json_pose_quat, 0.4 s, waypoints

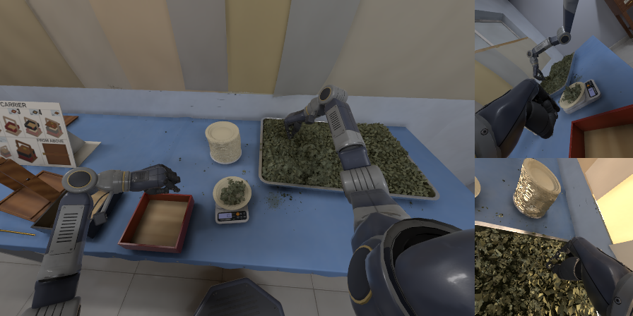R 638 -377 894, -2 -11 -99, 76 64 -8, 0, tips 13 52 121, 23 48 125, 3 45 125, -13 47 122, -28 49 109. L 452 118 899, 15 -49 -86, 1 87 -49, 0, tips 21 -44 80, 17 -47 124, 6 -43 75, -10 -40 66, -22 -38 60. Base. Head -12 47. Camera 112 -17 1381, 67 -14 -73, -21 -98 0
{"right": {"position": [0.638, -0.377, 0.894], "rotation": [0.013, 0.421, 0.905, -0.053], "gripper": 0.000, "thumb": [0.013, 0.052, 0.121], "index": [0.023, 0.048, 0.125], "middle": [0.003, 0.045, 0.125], "ring": [-0.013, 0.047, 0.122], "little": [-0.028, 0.049, 0.109]}, "left": {"position": [0.452, 0.118, 0.899], "rotation": [0.075, -0.016, 0.964, -0.255], "gripper": 0.000, "thumb": [0.021, -0.044, 0.080], "index": [0.017, -0.047, 0.124], "middle": [0.006, -0.043, 0.075], "ring": [-0.010, -0.040, 0.066], "little": [-0.022, -0.038, 0.060]}, "base": [0.000, 0.000, 0.000], "head": [-0.209, 0.819]}

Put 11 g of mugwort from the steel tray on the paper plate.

{"right": {"position": [0.613, -0.347, 0.898], "rotation": [0.011, 0.421, 0.906, -0.053], "thumb": [0.019, 0.074, 0.109], "index": [0.018, 0.032, 0.117], "middle": [0.005, 0.038, 0.121]}, "left": {"thumb": [0.022, -0.044, 0.080], "index": [0.017, -0.047, 0.125], "middle": [0.006, -0.043, 0.074]}}
